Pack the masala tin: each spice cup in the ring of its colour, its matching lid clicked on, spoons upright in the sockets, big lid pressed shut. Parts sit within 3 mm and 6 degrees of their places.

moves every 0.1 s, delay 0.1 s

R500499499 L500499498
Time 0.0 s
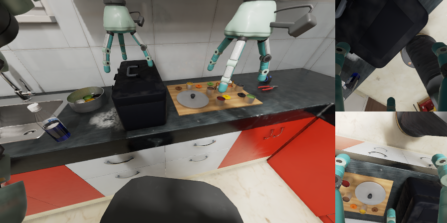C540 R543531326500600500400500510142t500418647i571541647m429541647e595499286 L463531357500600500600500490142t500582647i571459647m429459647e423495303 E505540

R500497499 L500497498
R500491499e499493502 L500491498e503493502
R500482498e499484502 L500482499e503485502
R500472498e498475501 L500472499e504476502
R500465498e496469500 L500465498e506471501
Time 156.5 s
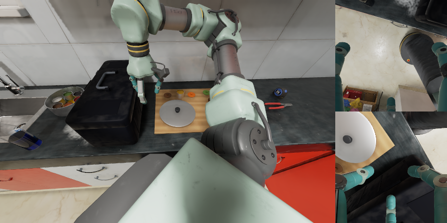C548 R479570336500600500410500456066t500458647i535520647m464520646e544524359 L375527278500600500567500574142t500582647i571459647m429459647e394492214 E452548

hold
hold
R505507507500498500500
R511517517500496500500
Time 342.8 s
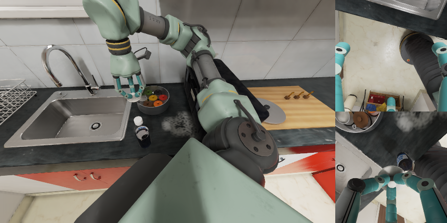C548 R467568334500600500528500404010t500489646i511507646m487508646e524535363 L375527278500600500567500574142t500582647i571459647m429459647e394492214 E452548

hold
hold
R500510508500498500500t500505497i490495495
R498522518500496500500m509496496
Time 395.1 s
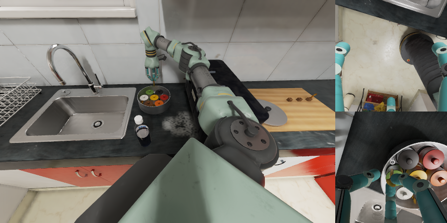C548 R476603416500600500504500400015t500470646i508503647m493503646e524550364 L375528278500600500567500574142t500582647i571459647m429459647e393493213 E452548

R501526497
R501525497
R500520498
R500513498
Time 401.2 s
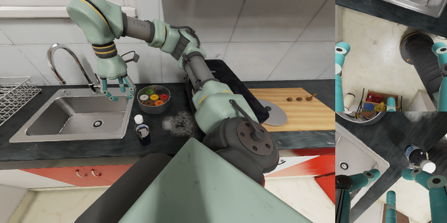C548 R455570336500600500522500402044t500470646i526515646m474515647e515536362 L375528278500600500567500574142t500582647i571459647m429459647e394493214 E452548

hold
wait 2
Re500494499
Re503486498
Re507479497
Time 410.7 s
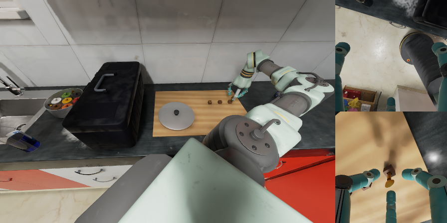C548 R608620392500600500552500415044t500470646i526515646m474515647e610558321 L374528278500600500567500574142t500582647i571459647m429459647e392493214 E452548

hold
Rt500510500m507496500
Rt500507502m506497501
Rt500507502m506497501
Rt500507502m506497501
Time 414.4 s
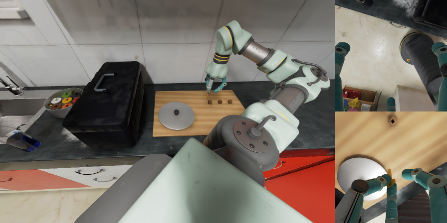C548 R549589366501600500540500408015t500491647i526515646m493505647e603552330 L374528278500600500567500574142t500582647i571459647m429459647e393493214 E452548

R433488468500505501500
R433487468500505501500
R433486468499505500500
R434482469499505500500
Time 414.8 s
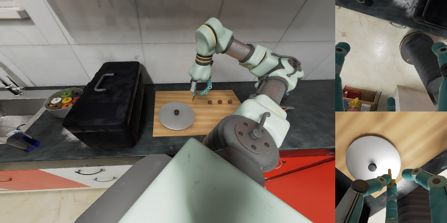C548 R528586357500600501535500406015t500491647i526515646m493505647e590550343 L374528278500600500567500574142t500582647i571459647m429459647e393493214 E452548

R435477469499505500500e437480541
R437471470500505501500e433478537
R439466471500505501500e430475532
R441463471500505500500
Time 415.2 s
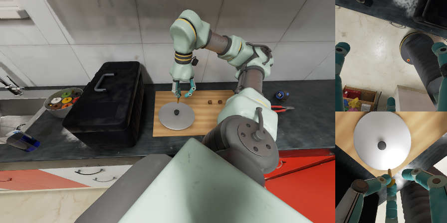C548 R508579348500600500530500405015t500491647i526515646m493505647e571543356 L375528278500600500567500574142t500582647i571459647m429459647e393493214 E452548

R442462472500505500500
R442461472500505500500
R444463473500505501500
R452468477500504501500
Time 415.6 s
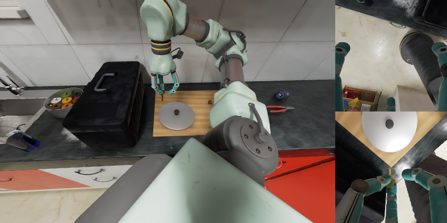C548 R490567340501600500524500403015t500491647i526515646m493505647e548535361 L375528278500600500567500574142t500582647i571459647m429459647e393493214 E452548

R463474481500503501500
R477483487500502500500
hold
hold
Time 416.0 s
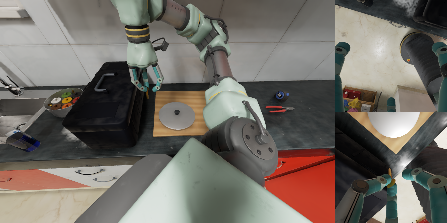C548 R479560335500600500521500402015t500491647i526515646m493505647e536530362 L375528278500600500567500574142t500582647i571459647m429459647e394493214 E452548

hold
hold
hold
hold
B503503500
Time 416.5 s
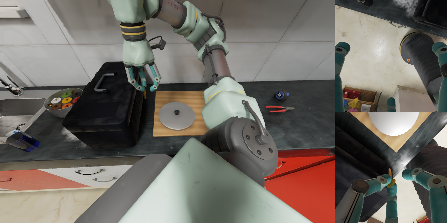C548 R478560334500600500521500402015t500491647i526515646m493505647e535529362 L375528278500600500567500574142t500582647i571459647m429459647e393493214 E452548

B507507500
B513513500
B518519500
B523524499
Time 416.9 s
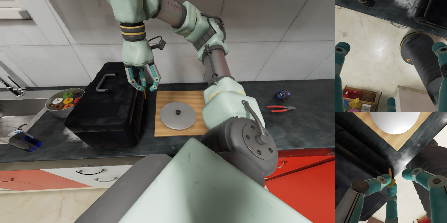C548 R477560334500600500521500402015t500491647i526515646m493505647e531529361 L374528278500600500567500574142t500582647i571459647m429459647e390493213 E452548

B528529499
B533533500
B536537500
B540541499
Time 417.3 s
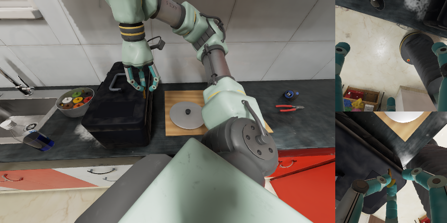C548 R477560334500600500521500402015t500491647i526515646m493505647e532529362 L374528278500600500567500574142t500582647i571459647m429459647e390493214 E452548

B543545499
B546548500
B548550500
B550551499
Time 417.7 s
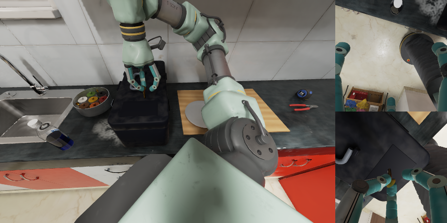C548 R478560334500600500521500402015t500491647i526515646m493505647e531529361 L374528278500600500567500574142t500582647i571459647m429459647e389493213 E452548

B551552499
B551553499
B551552499
B551552499
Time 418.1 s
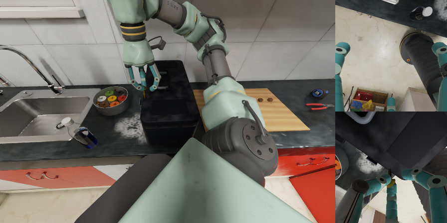C548 R478560334500600500521500402015t500491647i526515646m493505647e532529361 L375528278500600500567500574142t500582647i571459647m429459647e390493213 E452548

B550551500
B547549500
B545546500
B542543499
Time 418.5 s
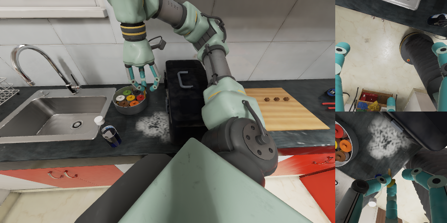C548 R478560334500600500521500402015t500491647i526515646m493505647e533529361 L375528278500600500567500574142t500582647i571459647m429459647e391493213 E452548

B539540499
B535536499
B531532500
B526527500
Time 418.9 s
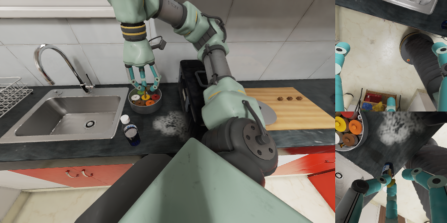C548 R478560334500600500521500402015t500491647i526515646m493505647e534529362 L375528278500600500567500574142t500582647i571459647m429459647e392493213 E452548

B521522500
B516517500
B511511500
B506506500
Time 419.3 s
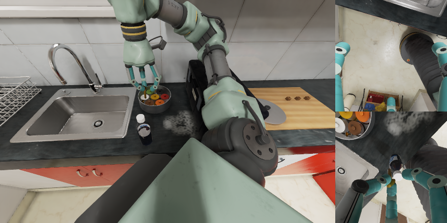C548 R479560334500600500521500402015t500491647i526515646m493505647e536529362 L375528277500600500567500574142t500582647i571459647m429459647e394493213 E452548

hold
hold
hold
hold
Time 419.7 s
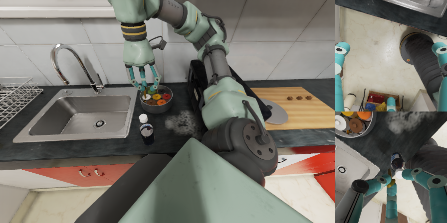C548 R478559334500600500521500402015t500491647i526515646m493505647e535529362 L375528278500600500567500574142t500582647i571459647m429459647e393493213 E452548

hold
hold
hold
hold
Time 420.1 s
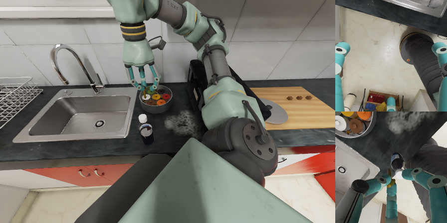C548 R478560334500600500521500402015t500491647i526515646m493505647e536529362 L375528278500600500567500574142t500582647i571459647m429459647e393493214 E452548

R502500500
R505509507500501500500
R508520516500502500500
R513534527500503500500
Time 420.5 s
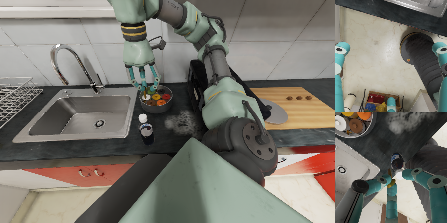C548 R479561335500600500521500402015t500491647i526515646m493505647e537531362 L375528278500600500567500574142t500582647i571459647m429459647e393493214 E452548

R517545536500504500500
R521550543500505500500
R523551547500505500500
R525548550501505501500
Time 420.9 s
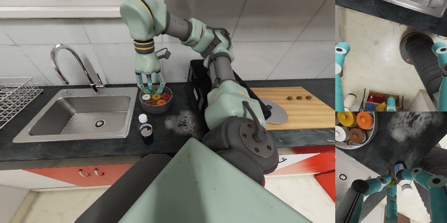C548 R483575347500600500516499401015t500491647i526515646m493505647e549541362 L375528278500600500567500574142t500582647i571459647m429459647e393493213 E452548

R526544553501505501500
R527539556501505500500
R528535559501506500500
R528532560501505500500
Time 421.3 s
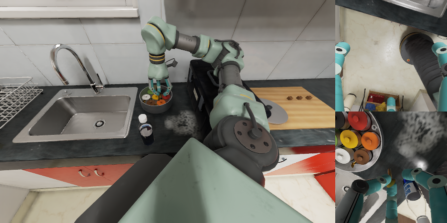C548 R491589364500600499511499401015t500491647i526515646m493505647e560548360 L375528278500600500567500574142t500582647i571459647m429459647e393493213 E452548

R528531558501505500500
R523529546501504500500 L500500498
R516526531
R509518516
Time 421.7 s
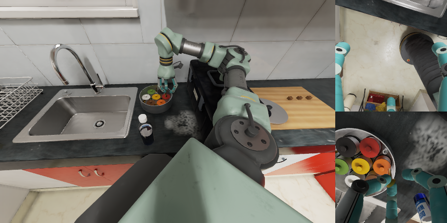C548 R499599381500600499506499400015t500491647i526515646m493505647e565551358 L375528278500600500567500574142t500582647i571459647m429459647e393493213 E452548

hold
hold
hold
R501499499
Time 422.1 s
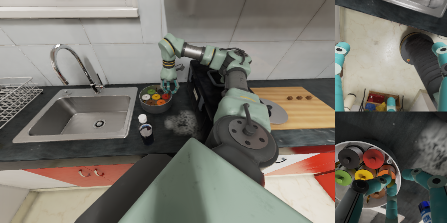C548 R500602384500600500505500400015t500491647i526515646m493505647e566552358 L375528278500600500567500574142t500582647i571459647m429459647e393493213 E452548

hold
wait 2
R500506499
R499514499
R499523499
